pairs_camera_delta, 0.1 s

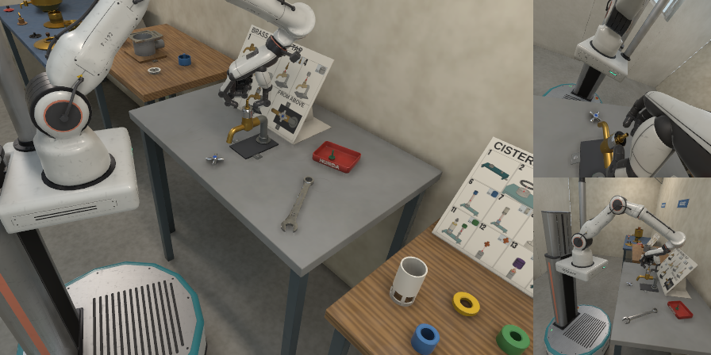R -64 -213 1198, -7 78 62, -99 0 -10, 25, tips 23 34 155, 24 99 156, 9 62 105, -14 57 93, -30 56 82. Base. Camera 1570, 4 -78 -62

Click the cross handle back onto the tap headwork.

position x=+1 y=-21 z=-18 rotation rx=+0.0 ry=-3.5 rz=-2.7 grip=-6 thumb thumb_x=+1 thumb_y=+3 thumb_z=+0 index index_x=+0 index_y=-2 index_z=+1 middle middle_x=+0 middle_y=+0 middle_z=+0 ring ring_x=+0 ring_y=+0 ring_z=+0 little little_x=+0 little_y=-1 little_z=+2 | base forward=+0 left=+0 turn_left=+0.0
